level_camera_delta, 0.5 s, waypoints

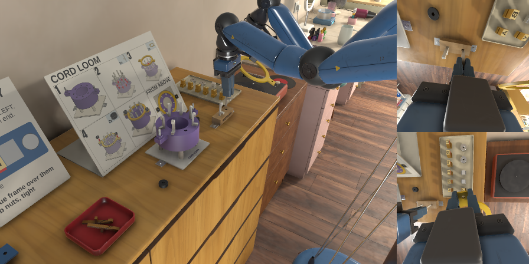R 142 482 1177, -40 90 17, 40 0 92, 23. L 109 549 1013, 7 100 -4, 54 -1 84, 7. Camera 1676, 1 58 82, 100 -2 0

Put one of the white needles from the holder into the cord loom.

R500500500500500500486 L473400481520536526493
